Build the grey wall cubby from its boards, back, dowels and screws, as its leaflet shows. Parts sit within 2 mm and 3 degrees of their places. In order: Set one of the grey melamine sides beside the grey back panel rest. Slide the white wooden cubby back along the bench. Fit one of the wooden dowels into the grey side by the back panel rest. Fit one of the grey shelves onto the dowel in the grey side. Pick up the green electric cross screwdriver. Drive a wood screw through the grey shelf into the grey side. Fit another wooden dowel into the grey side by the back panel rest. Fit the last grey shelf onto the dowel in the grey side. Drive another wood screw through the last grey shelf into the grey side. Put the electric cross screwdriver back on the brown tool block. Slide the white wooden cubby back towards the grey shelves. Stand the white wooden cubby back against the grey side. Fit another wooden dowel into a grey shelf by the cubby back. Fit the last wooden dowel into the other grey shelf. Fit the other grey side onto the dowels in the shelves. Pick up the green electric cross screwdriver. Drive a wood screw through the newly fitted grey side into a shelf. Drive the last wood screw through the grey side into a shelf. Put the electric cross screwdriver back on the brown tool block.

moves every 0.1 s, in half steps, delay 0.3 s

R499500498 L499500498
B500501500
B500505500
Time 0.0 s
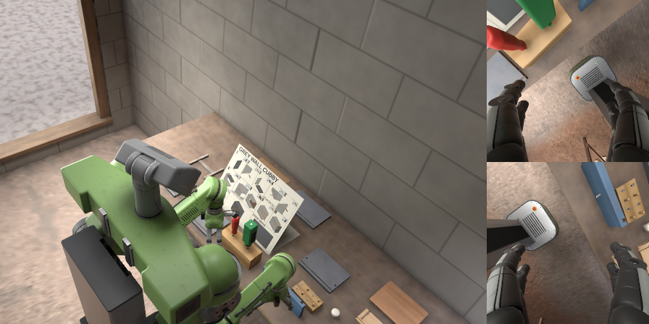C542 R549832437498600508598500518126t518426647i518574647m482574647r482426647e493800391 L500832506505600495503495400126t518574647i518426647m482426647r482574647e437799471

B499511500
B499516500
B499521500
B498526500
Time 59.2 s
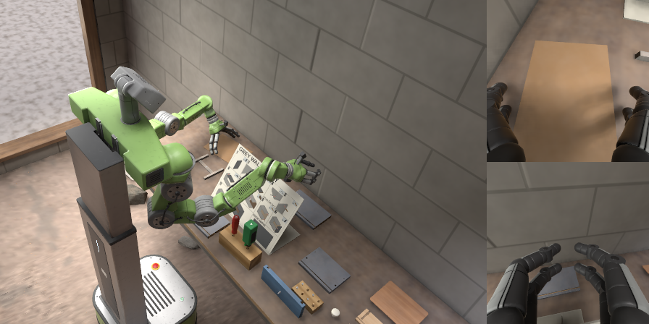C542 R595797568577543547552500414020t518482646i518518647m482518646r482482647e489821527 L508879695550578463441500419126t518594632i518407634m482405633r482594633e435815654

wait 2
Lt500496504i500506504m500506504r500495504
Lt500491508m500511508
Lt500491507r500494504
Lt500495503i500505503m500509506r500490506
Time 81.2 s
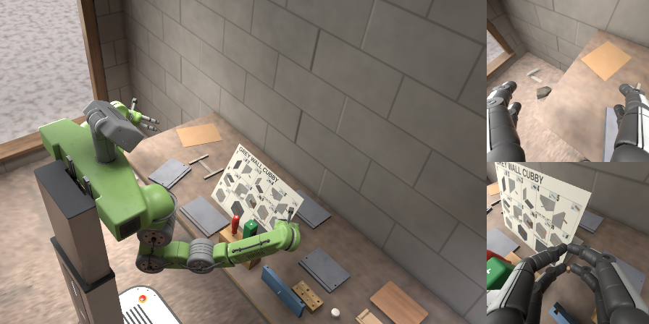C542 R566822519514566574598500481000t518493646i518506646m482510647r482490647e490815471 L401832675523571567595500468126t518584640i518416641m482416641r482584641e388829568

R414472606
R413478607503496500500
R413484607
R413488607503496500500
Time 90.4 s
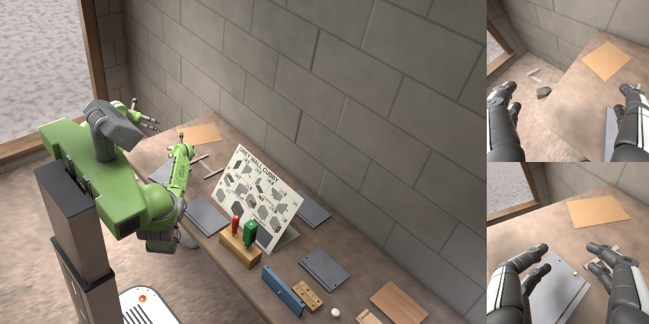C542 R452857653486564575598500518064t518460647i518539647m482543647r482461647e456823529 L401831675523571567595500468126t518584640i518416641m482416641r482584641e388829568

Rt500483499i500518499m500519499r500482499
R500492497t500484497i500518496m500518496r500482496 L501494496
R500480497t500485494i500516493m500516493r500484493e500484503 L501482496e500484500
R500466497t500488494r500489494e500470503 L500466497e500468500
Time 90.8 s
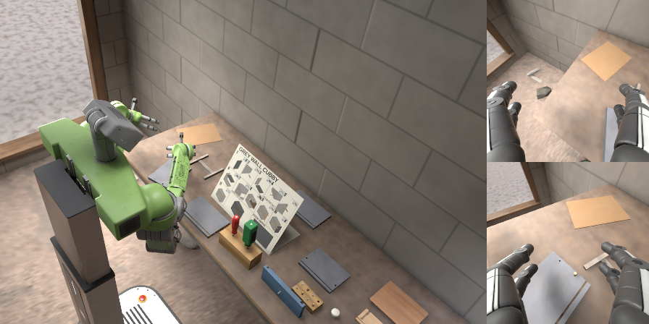C542 R452857654486565575598500518110t518437647i518563647m482562647r482437647e456823529 L401832675523571567595500468126t518584640i518416641m482416641r482584641e388829568

R500456497e500460503 L500456497e500460503
R498458496t500498499e500460503 L498458496e500462503
R500466497e500464500 L500466497e500466500
R500484497t500501500m500501500e502478501 Le503478497
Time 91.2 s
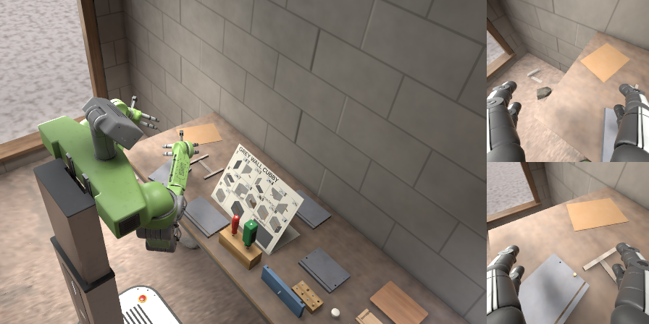C542 R452853654486564575598500518126t518417641i518582641m482582641r482418641e456819529 L401828675523571567595500468126t518584640i518416641m482416641r482584641e388825568

L500496497
hold
hold
hold
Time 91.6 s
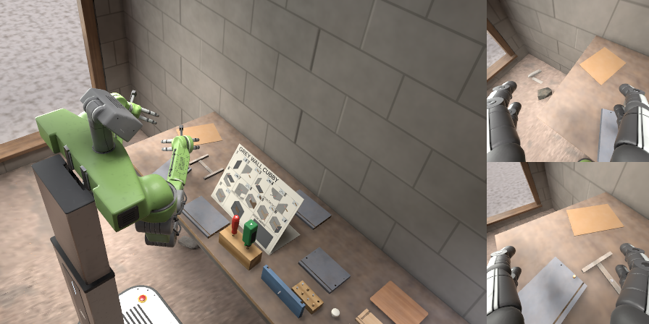C542 R452846654486564575598500518126t518415640i518585640m482585639r482415640e456812529 L401821675523571567595500468126t518584640i518416641m482416641r482584641e388818568

R505502485503476487500
R509506474507452477500
R512506465509442471500
R510506461509442468500
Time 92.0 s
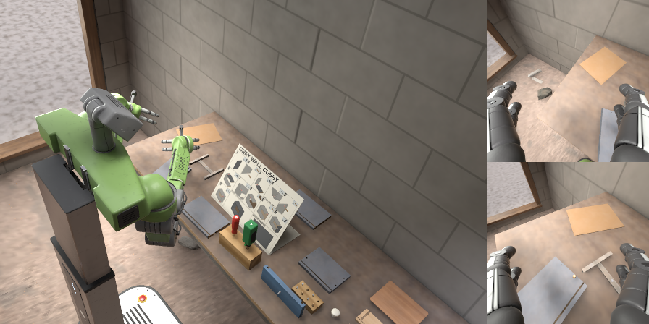C542 R452846654486565575598500518126t518415640i518585640m482585640r482415640e456812529 L401821675523571567595500468126t518584640i518416641m482416641r482584641e388818568

R510504458509442465500
R508504454509442462500
R507504448509442462500
R506504444507442461500
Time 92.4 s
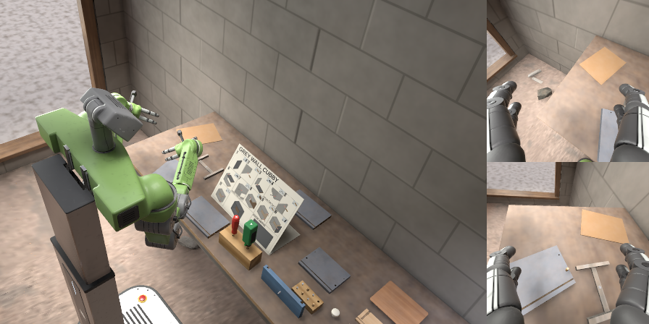C542 R453848647471565571582478553126t518415640i518585640m482585640r482415640e461815527 L401821675523571567595500468126t518584640i518416641m482416641r482584641e388818568

R508502441505442460500
R508500438503442460500
R511504433503440460500
R512504431501438462500
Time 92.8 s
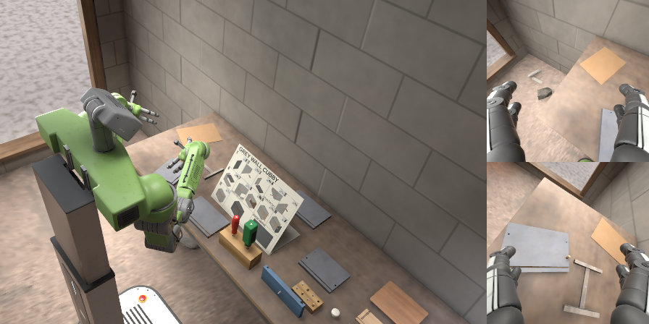C542 R455850636463570561543455579126t518415640i518585640m482585640r482415640e463817523 L401821675523571567595500468126t518584640i518416641m482416641r482584641e388818568

R514506428500436463500
R517508428500432463500
R521512426500428463500
R526512427499424465500
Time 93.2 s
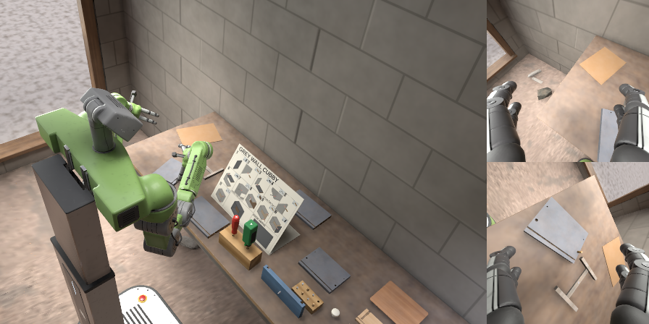C542 R457851622461580546491447584126t518415640i518585640m482585640r482415640e464817520 L401821675523571567595500468126t518584640i518416641m482416641r482584641e388818568

R530516425499420467500
R534520427500418469500
R537524429500416469500
R538524435502414470500
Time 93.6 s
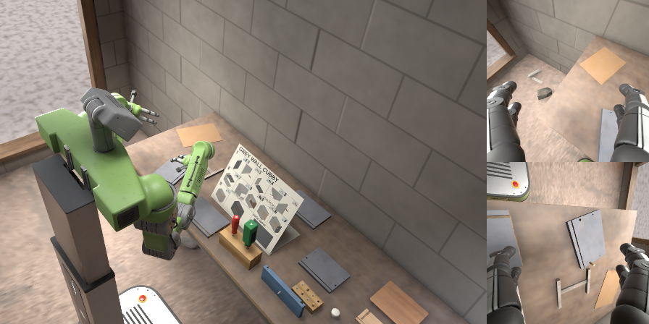C542 R462853606465590527436456563126t518415640i518585640m482585640r482415640e465818517 L401821675523571567595500468126t518584640i518416641m482416641r482584641e388818568

R538526440501416472500
R540526445499420473500
R540526450498424475500e497514482
R538526456500428476500e494512476
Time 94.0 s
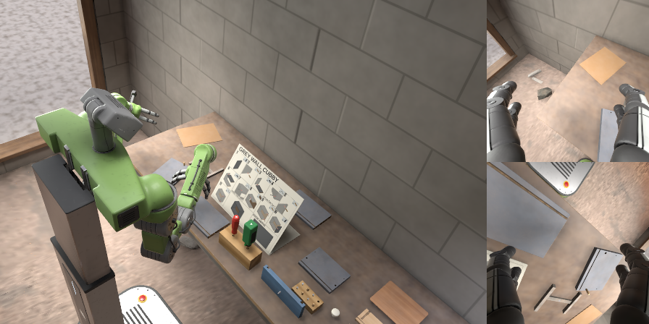C542 R470858591475596511404474510126t518415640i518585640m482585640r482415640e465820513 L401821675523571567595500468126t518584640i518416641m482416641r482584641e388818568

R535526459501434477500e491516474
R530522465499442480500e493526478 Le500500503
R518512479498464487500
R505504491
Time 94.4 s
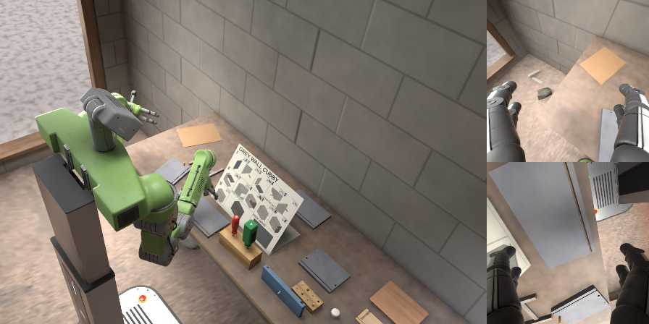C542 R479864581491600501411492454126t518415640i518585640m482585640r482415640e464823509 L401821675523571567595500468126t518584640i518416641m482416641r482584641e388818568

hold
hold
hold
hold
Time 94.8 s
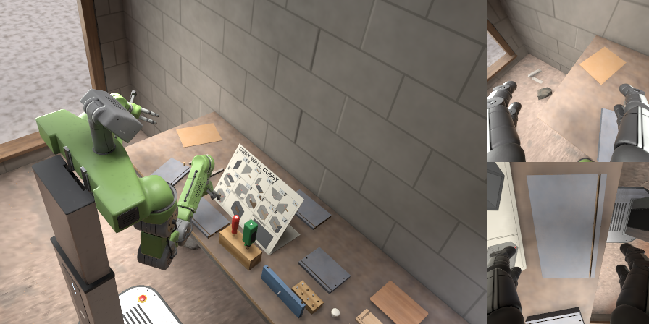C542 R483867576500600500427500432126t518415640i518585640m482585640r482415640e463827506 L401821675523571567595500468126t518584640i518416641m482416641r482584641e388818568

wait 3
R504520495501500498500
R507538492
R505542494
R502538494
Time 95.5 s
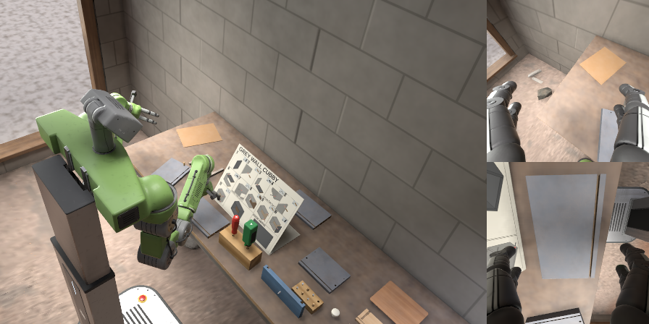C542 R483868576500600499427499432126t518415640i518585640m482585640r482415640e463827506 L401821675523571567595500468126t518584640i518416641m482416641r482584641e388818568

R501534496503500500500
R500528497
R500516497
hold
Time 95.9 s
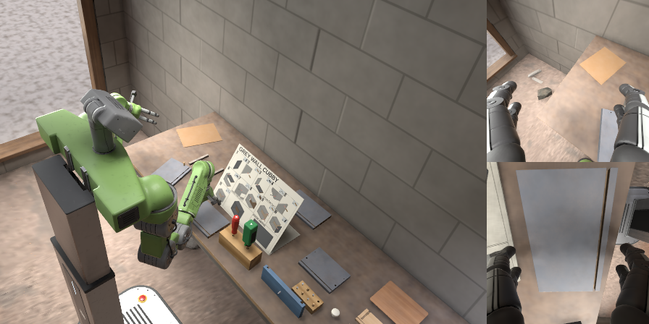C542 R485876575500600499427500432126t518415640i518585640m482585640r482415640e463832504 L401821675523571567595500468126t518584640i518416641m482416641r482584641e388818568

hold
hold
Rt500505503i500497502m500495503r500503502
hold
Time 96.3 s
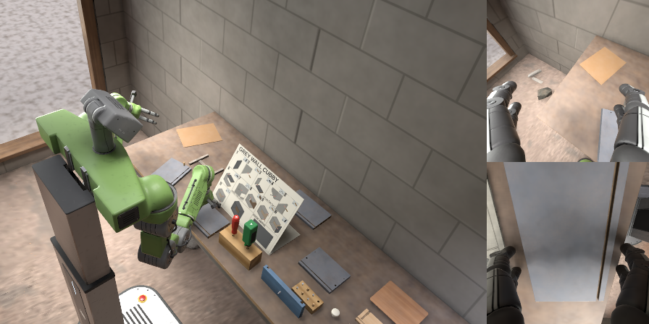C542 R485881575500600501427501432126t518415640i518585640m482585640r482415640e462834503 L401821675523571567595500468126t518584640i518416641m482416641r482584641e388818568

Ri500497503r500503503
Rt500503502i500497502m500496502r500503502
Ri500496503m500497503r500504503
Rt500502501i500494503m500497502r500506503
Rt500503502i500495503m500496503r500505503
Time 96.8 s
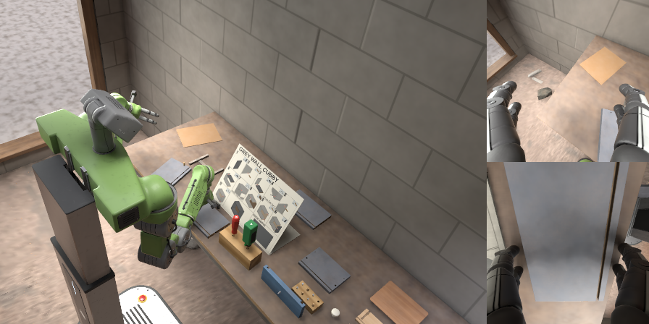C542 R485881575500600501427501432126t518420643i518582642m482581642r482418642e462834503 L401821675523571567595500468126t518584640i518416641m482416641r482584641e388818568

Ri500495503m500493503r500506503
Rt500503502i500496502m500494502r500505502
Rt500503501i500494501m500493501r500505501
Rt500504501i500494501m500496500r500505500
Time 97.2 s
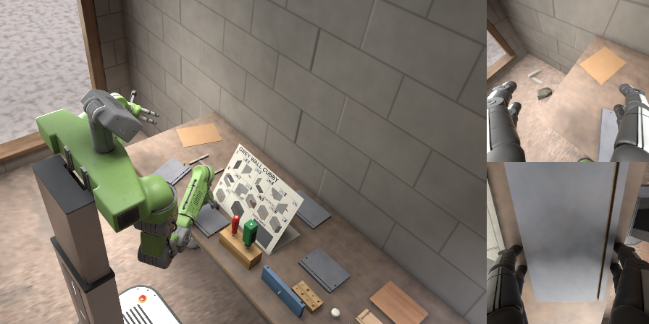C542 R485881575500600501427501432126t518423645i518577645m482577645r482423645e462834503 L401821675523571567595500468126t518584640i518416641m482416641r482584641e388818568

Rt500504500m500499500r500505500
Ri500499501m500500501r500500501
Rt500505500
Rt500505501
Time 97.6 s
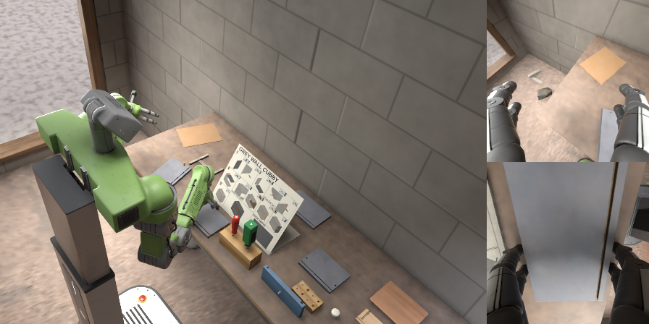C542 R485880575500600500427501432126t518427646i518573646m482573646r482428646e462834503 L401821675523571567595500468126t518584640i518416641m482416641r482584641e388818568

Rt500515505i500474506m500474506r500527505
Rt500532505i500447504m500447504r500553502
Rt500548502i500427495m500427495r500572493
hold
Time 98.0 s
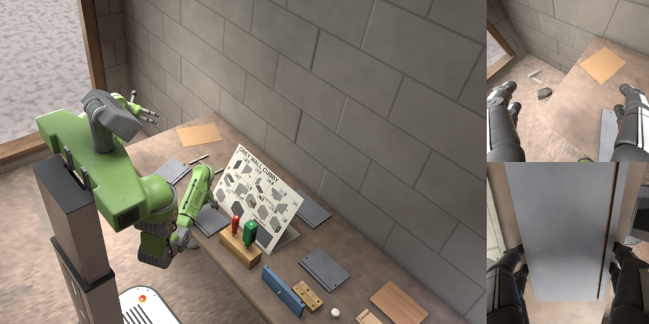C542 R485880575500600500427500432126t518430646i518574646m482574646r482427647e462833503 L401821675523571567595500468126t518584640i518416641m482416641r482584641e388818568

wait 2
Rr500569493
hold
R500486497
R500460497
R500434500504504501500
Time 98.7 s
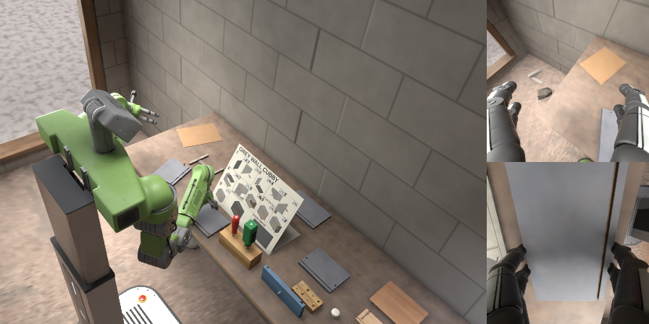C542 R485880575500600500427501432123t518431648i518571647m482571647r482432648e462833503 L401821675523571567595500468126t518584640i518416641m482416641r482584641e388818568

R502420501510510501500
R505404507519524503500
R508388515532540506500
R513376522543554511500
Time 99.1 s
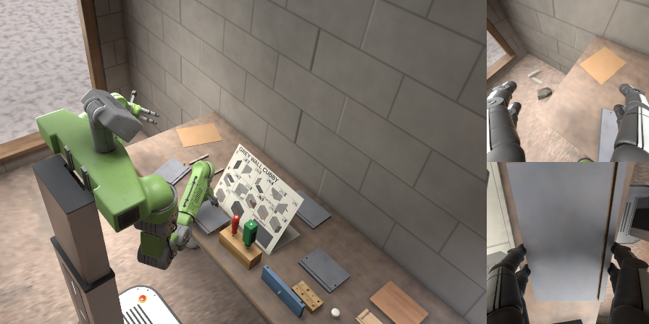C542 R485873575500600502426501433123t518431648i518571647m482571647r482432648e463831503 L401821675523571567595500468126t518584640i518416641m482416641r482584641e388818568

R515374526547564516500
R516378527546568523500
R519382527545566528500
R521390528539564531500
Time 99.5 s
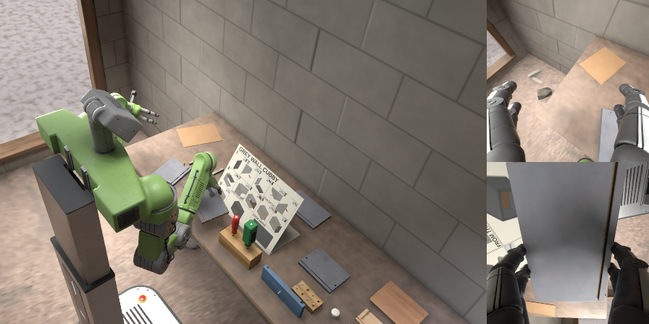C542 R486850580500597525410510458123t518431648i518571647m482571647r482432648e463825500 L401821675523571567595500468126t518584640i518416641m482416641r482584641e388818568

R522396530534562537500
R523406528529558540500
R525418527526554541500
R524428524522550542500
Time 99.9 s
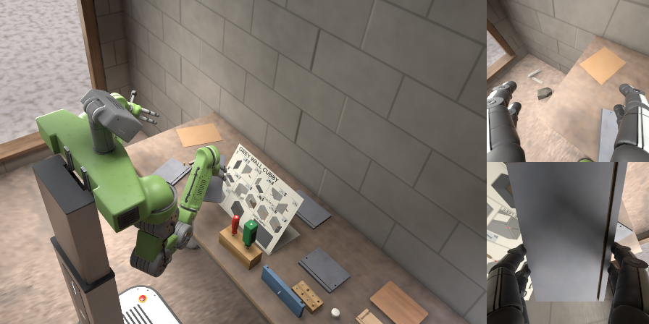C542 R490824587502584554401496510123t518431648i518571647m482570647r482432648e465820498 L401821675523571567595500468126t518584640i518416641m482416641r482584641e388818568

R526434522518548544500
R526442522516546546500
R526450522515546547500
R527460518512546550500
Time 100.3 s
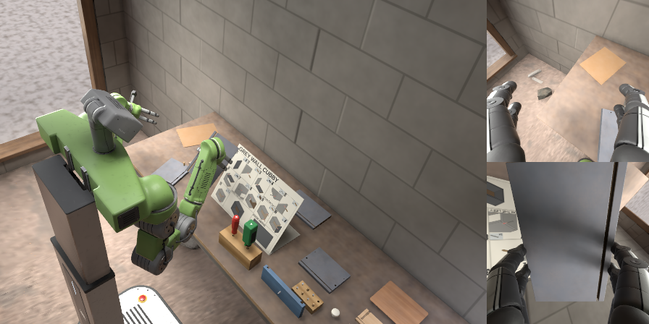C542 R496806594503573568419461545123t518431648i518571647m482570647r482432648e468813502 L401821675523571567595500468126t518584640i518416641m482416641r482584641e388818568

R525466517512544550500
R524472515514546551500
R524474512514548554500
R522478511519548558500
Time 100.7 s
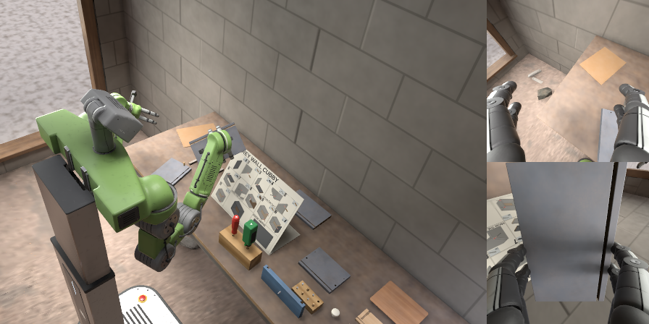C542 R502795600503567574459433562123t518431648i518570647m482570647r482432648e472806505 L401821675523571567595500468126t518584640i518416641m482416641r482584641e388818568

R521480510523550559500
R519484508527552560500
R516486509532554561500
R515486507534554561500
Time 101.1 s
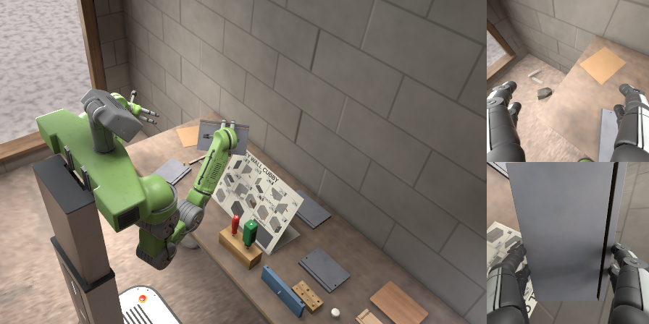C542 R507790604504560580513420559123t518431648i518570647m482570647r482432647e474803505 L401821675523571567595500468126t518584640i518416641m482416641r482584641e388818568

R510486506540550558500
R507488504545548555500
R506490502548546552500
R506488502550542546500
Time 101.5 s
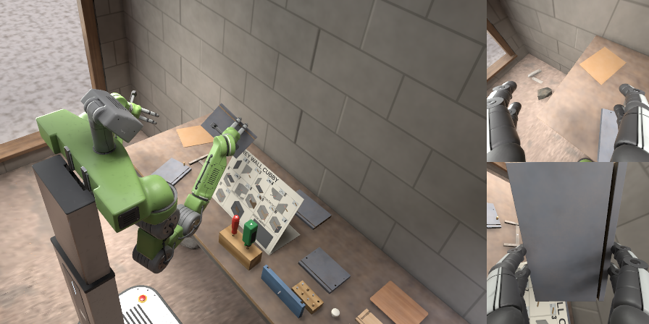C542 R511786607513545588568431525123t518431648i518570647m482570647r482432647e471807501 L401821675523571567595500468126t518584640i518416641m482416641r482584641e388818568

R503488503550538540500
R500488503550536537500
R500488503551534533500
R499490502539524523500
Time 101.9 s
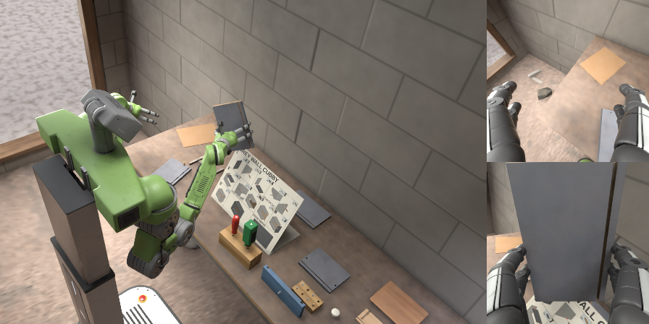C542 R514784609532522592590463478123t518431648i518570647m482570647r482432647e465814495 L401821675523571567595500468126t518584640i518416641m482416641r482584641e388818568

R497494500519512508500
hold
hold
hold
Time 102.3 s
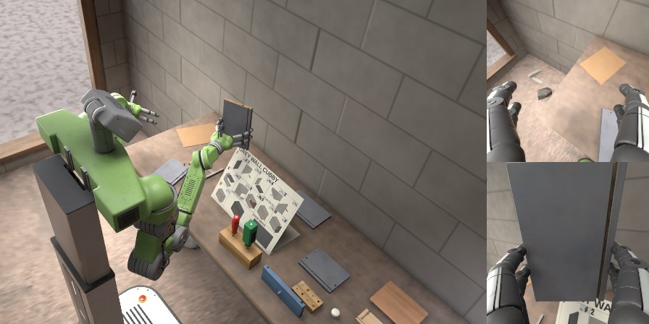C542 R515781610550502587587498450123t518431648i518570647m482570647r482432648e461820494 L401821675523571567595500468126t518584640i518416641m482416641r482584641e388818568

hold
Ri500428494m500428494r500568493
R498498496
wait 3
B499502500
B498508500
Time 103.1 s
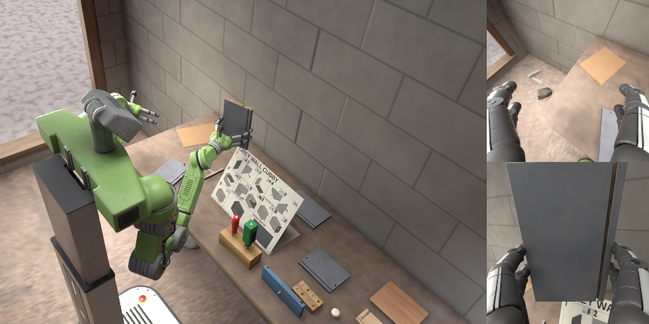C542 R515781610552500586586500448123t518431648i518570647m482570647r482432647e461821494 L401821675523571567595500468126t518584640i518416641m482416641r482584641e388818568

B496518500
B493528500
B491536500
B490543500
R493498502500500500500 L493502502500500500500 B488549500
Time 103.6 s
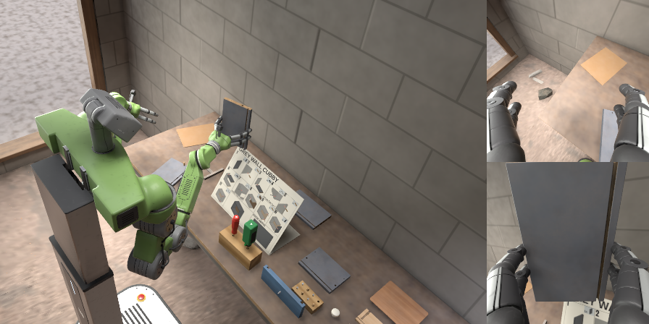C542 R513781611552500586586500448123t518431648i518570647m482570647r482432647e458821496 L399821676523571567595500468126t518584640i518416641m482416641r482584641e385818570

R498498499 B487555499
B486558499
L498498499 B486559500
B485559500
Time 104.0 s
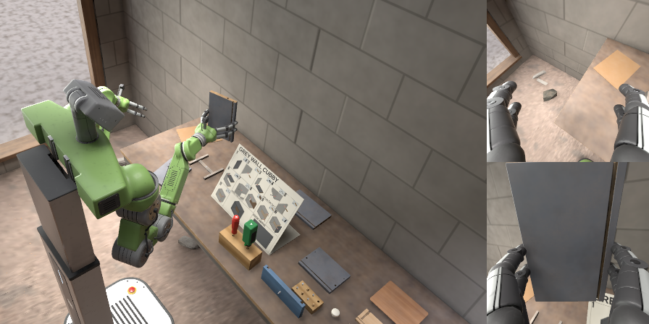C542 R496781623551500586586500449123t518431648i518570647m482570647r482432647e442821507 L382821688523571567595500468126t518584640i518416641m482416641r482584641e369818581

B486557500
B487554500
B488550500
B489545499
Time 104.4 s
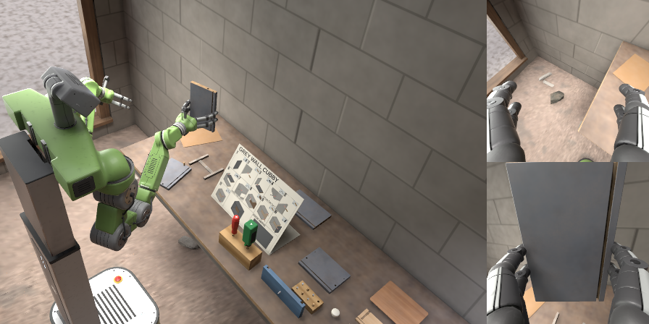C542 R475781638552500586586500448123t518431648i518570647m482570647r482431647e421821522 L361821704523571567595500468126t518584640i518416641m482416641r482584641e348818596

R502498494 B491537499
B493529500
B495520500
B497511500
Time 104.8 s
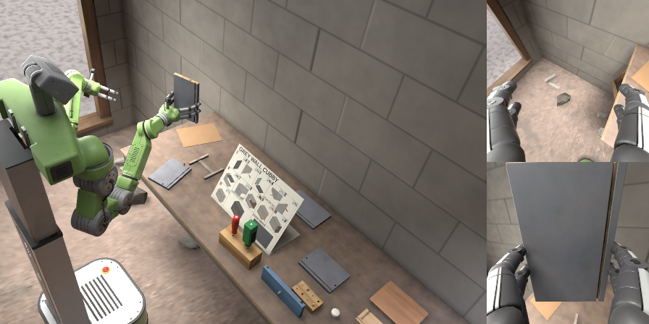C542 R456781652552500586586500448123t518431647i518570647m482570647r482431647e402821535 L342821717523571567595500467126t518584640i518416641m482416641r482584641e329818609

hold
hold
hold
hold
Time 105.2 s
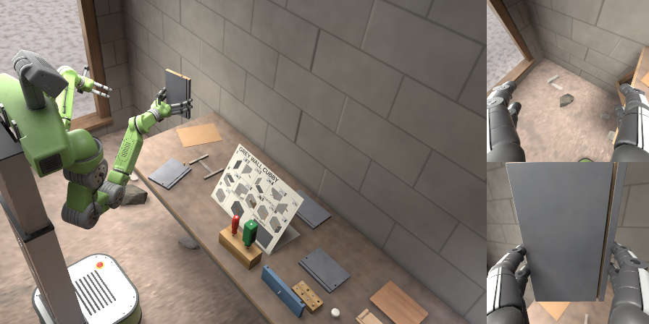C542 R448781657552500586586500448123t518431647i518570647m482570647r482431647e394821541 L334822723523571567595500467126t518584640i518416641m482416641r482584641e322818615

hold
R497536497
R500578494
R504604493
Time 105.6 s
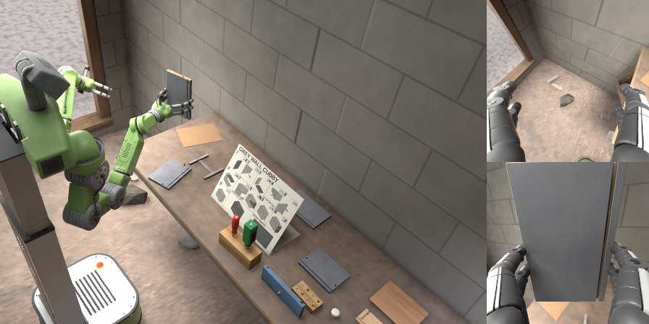C542 R449781656552500586586500448123t518431647i518570647m482570647r482431647e394821541 L335821722523571567595500467126t518584640i518416641m482416641r482584641e322818615

R505608491
R502620491500502500500
R501622493 L500498497
R500622494
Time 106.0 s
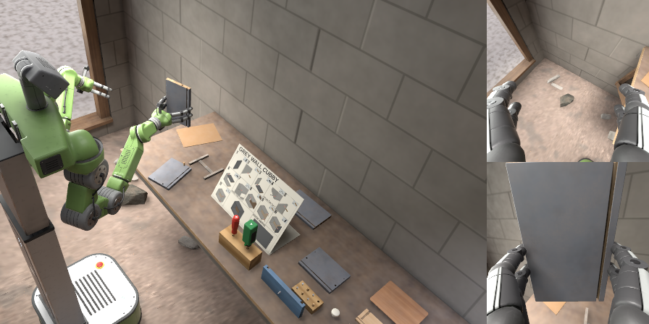C542 R449795657552500586586500448123t518431647i518570647m482570647r482431647e393826536 L334821722523571567595500467126t518584640i518416641m482416641r482584641e321818615

R500622494
R501614493
R502602494500502500500
R501578496
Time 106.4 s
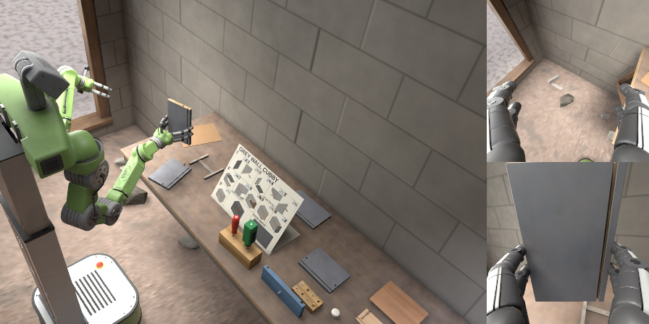C542 R449822655552500585585500448123t518431647i518570647m482570647r482431647e391835530 L335821722523571567595500467126t518584640i518416641m482416641r482584641e321818615

R498556496
R498528496
R500508497t500546501i500427494r500568494
hold
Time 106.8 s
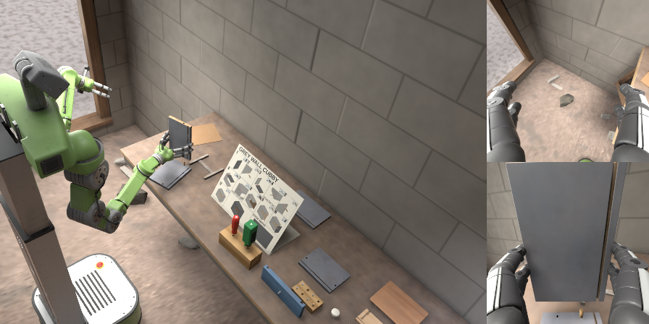C542 R450845655553500585585500447123t518431647i518570647m482570647r482431647e390845529 L335821722523571567595500467126t518584640i518416641m482416641r482584641e321818615

hold
hold
hold
hold
hold
